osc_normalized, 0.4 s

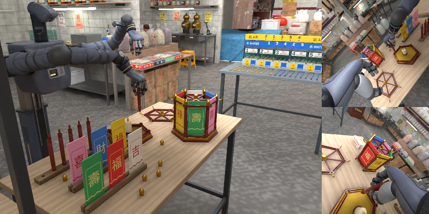R 598 83 237, -1 0 -100, 97 26 -1, 11, tips 15 29 124, 23 55 125, 6 55 126, -10 43 57, -22 41 52. L 448 338 412, 0 0 -100, -87 50 0, 40, tips 15 -19 125, 24 -75 126, 6 -74 125, -10 -40 66, -22 -39 59. Base. Camera 1222 -1136 652, -36 87 -34, 93 38 -1

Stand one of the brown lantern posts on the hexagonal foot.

[-0.096, 0.211, -0.352, 0.000, 0.000, 0.000, 1.00, -0.009, 0.004, -0.001, -0.001, 0.002, -0.006, 0.000, 0.000, 0.000, 0.000, 0.000, 0.000, 0.000, 0.000, 0.000, 0.000, 0.000, 0.000, 0.000, 0.000, 0.000, 0.17, 0.000, 0.000, 0.000, 0.000, 0.000, 0.000, 0.000, 0.000, 0.000, 0.000, 0.000, 0.000, 0.000, 0.000, 0.000, 0.000, 0.000, 0.000]
